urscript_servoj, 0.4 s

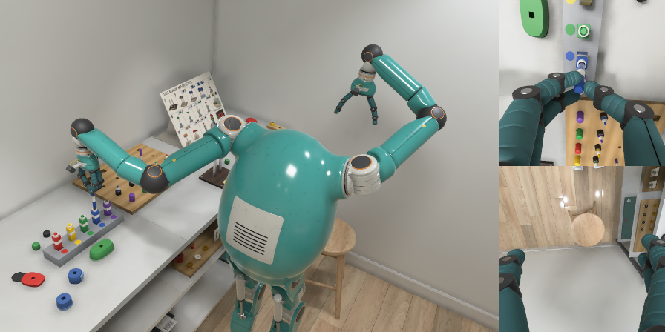R joints 115 51 -52 99 119 -115 -6, 361 -89 1233, 0 0 -100, 0 100 0, 126, tips 0 -75 146, 12 74 147, -12 74 147. L joints -66 18 91 87 -105 109 3, -336 593 972, -1 -3 -100, -2 100 -3, 2, tips 0 10 145, 12 -9 147, -12 -9 147. Torso joints 475. Base. Camera -1104 -435 1896, 74 39 -55, 52 -85 9
servoj([2.0141, 0.8961, -0.9024, 1.7267, 2.0744, -2.0122, -0.1007]) # right
rq_move(0) # right
set_thumb([0.000, -0.075, 0.146]) # right
set_index([0.012, 0.074, 0.147]) # right
set_middle([-0.012, 0.074, 0.147]) # right
servoj([-1.1488, 0.3221, 1.5841, 1.5245, -1.8239, 1.9032, 0.0479]) # left
rq_move(251) # left
set_thumb([0.000, 0.010, 0.145]) # left
set_index([0.012, -0.009, 0.147]) # left
set_middle([-0.012, -0.009, 0.147]) # left
set_torso([0.475])
set_base([0.000, 0.000, 0.0000])

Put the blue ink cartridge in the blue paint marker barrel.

servoj([-1.1440, 0.3157, 1.5757, 1.5354, -1.8337, 1.8937, 0.0535]) # left
rq_move(255) # left
set_thumb([0.000, 0.009, 0.145]) # left
set_index([0.012, -0.007, 0.146]) # left
set_middle([-0.012, -0.008, 0.146]) # left
set_base([0.000, 0.000, 0.0001])
